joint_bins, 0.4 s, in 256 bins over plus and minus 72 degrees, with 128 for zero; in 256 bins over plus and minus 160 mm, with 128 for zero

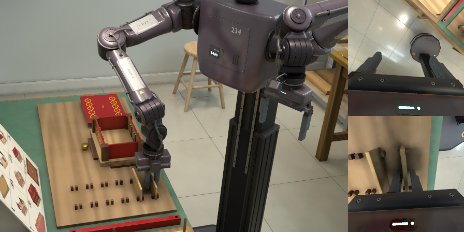R joints 76 19 -112 93 -63 -14 104, 400 -51 34, 0 0 -100, -86 51 0, 19. L joints 7 136 5 122 -72 45 129, 361 364 425, 0 0 -100, 0 -100 0, 110. Torso joints 840. Base. Camera 1466 938 1103, -67 -57 -48, -67 74 6

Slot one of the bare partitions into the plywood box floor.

128 128 128 128 128 128 128 0 128 128 128 128 128 128 128 255 128 128 128 128
